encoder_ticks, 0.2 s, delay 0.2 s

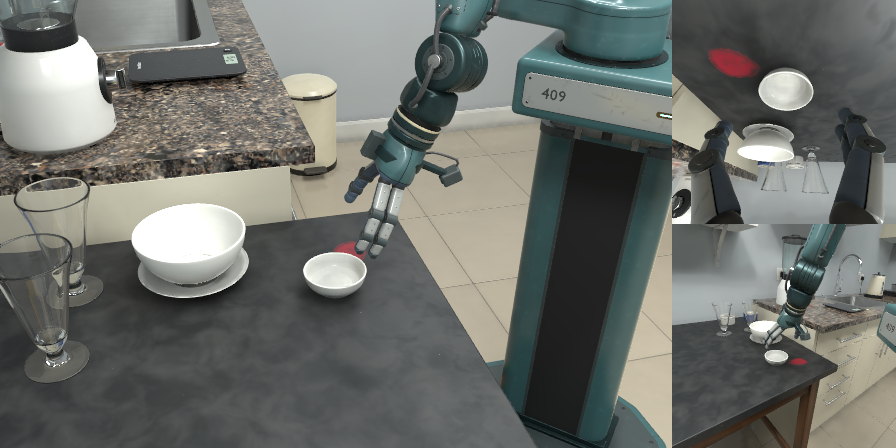R joints 100 -104 46 116 -81 23 39, 385 -205 106, 25 -37 -90, 76 65 -6, 105, tips 0 -60 122, 10 59 123, -10 59 123. Torso joints 759. Camera 1064 180 565, -73 -45 -51, -53 85 0
3190,867,2574,3368,1126,2310,2495,105,0,-60,122,10,59,123,-10,59,123,759

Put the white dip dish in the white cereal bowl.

3197,888,2626,3340,1043,2274,2625,105,0,-60,122,10,58,123,-10,59,123,760
